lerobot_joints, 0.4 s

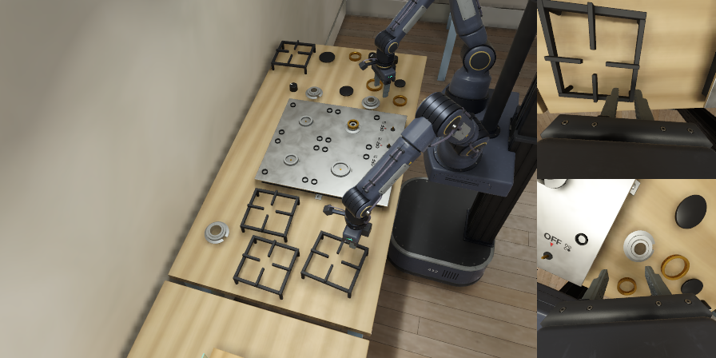R joints -7 29 15 116 -36 48 9, 384 -108 925, 1 0 -100, 63 -78 0, 63. L joints 43 24 -15 86 -6 54 -58, 319 595 919, 0 0 -100, -10 -99 0, 26. Torso joints 519. Base. Camera 201 1274 2180, 30 -53 -80, -93 -35 -12
{"right_j1.pos": -7.1, "right_j2.pos": 29.2, "right_j3.pos": 15.2, "right_j4.pos": 116.4, "right_j5.pos": -36.0, "right_j6.pos": 48.4, "right_j7.pos": 9.5, "right_grip.pos": 57, "left_j1.pos": 42.6, "left_j2.pos": 24.4, "left_j3.pos": -14.9, "left_j4.pos": 85.9, "left_j5.pos": -6.0, "left_j6.pos": 54.0, "left_j7.pos": -58.4, "left_grip.pos": 24, "t1.pos": 519.2, "forward.pos": 0.0, "left.pos": 0.0, "turn_left.pos": 0.0}

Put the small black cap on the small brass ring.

{"right_j1.pos": 3.5, "right_j2.pos": 18.8, "right_j3.pos": 9.9, "right_j4.pos": 125.6, "right_j5.pos": -34.4, "right_j6.pos": 43.5, "right_j7.pos": 6.0, "right_grip.pos": 57, "left_j1.pos": 42.6, "left_j2.pos": 24.4, "left_j3.pos": -14.9, "left_j4.pos": 85.9, "left_j5.pos": -6.0, "left_j6.pos": 53.9, "left_j7.pos": -58.4, "left_grip.pos": 24, "t1.pos": 519.2, "forward.pos": 0.0, "left.pos": 0.0, "turn_left.pos": 0.0}
